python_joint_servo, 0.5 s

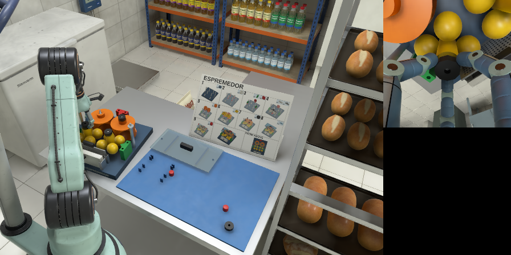R joints -45 27 95 -9 51 -153, 351 368 149, 0 0 -100, -91 -40 0, 30, tips 0 -22 147, 21 11 146, -20 12 147. Torso joints 221. Base. Camera -308 -531 1022, 65 37 -66, 50 -87 1
arm.servo_j([-0.791, 0.477, 1.660, -0.162, 0.888, -2.672])
arm.gripper.move(0.030)
arm.move_thumb(0.000, -0.022, 0.147)
arm.move_index(0.021, 0.011, 0.146)
arm.move_middle(-0.020, 0.012, 0.147)
torso.move(0.221)
base.move(0.000, 0.000, 0.000)

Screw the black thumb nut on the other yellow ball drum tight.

arm.servo_j([-0.790, 0.477, 1.661, -0.160, 0.888, -1.583])
arm.gripper.move(0.013)
arm.move_thumb(0.000, -0.017, 0.144)
arm.move_index(0.012, 0.009, 0.143)
arm.move_middle(-0.012, 0.006, 0.143)
